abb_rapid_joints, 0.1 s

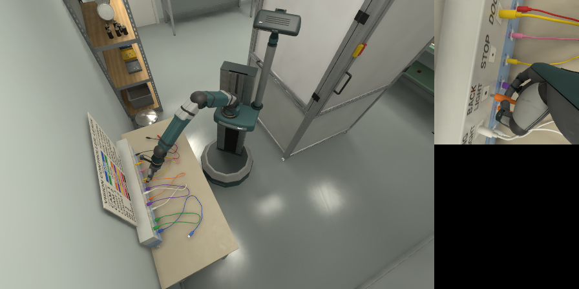R joints 26 48 79 21 139, 730 -314 145, 91 0 -42, -39 -39 -83, 0, tips 18 38 106, 19 60 107, 6 45 63. Torso joints 621. Base. Camera 1023 223 1283, -51 -17 -84, -32 95 1
MoveAbsJ [25.9,47.8,78.7,20.7,139.4], vmax, fine, tool0;
g_MoveTo 0.0;
Set_thumb [18.0,37.6,105.6];
Set_index [19.0,59.8,107.4];
Set_middle [6.4,45.0,62.6];
Set_torso [620.7];
Set_base [0.0,0.0,0.0];

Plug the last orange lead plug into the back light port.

MoveAbsJ [26.1,48.2,77.9,21.2,139.1], vmax, fine, tool0;
g_MoveTo 0.1;
Set_thumb [21.9,56.5,93.7];
Set_index [22.0,42.8,97.2];
Set_middle [6.4,45.0,62.8];
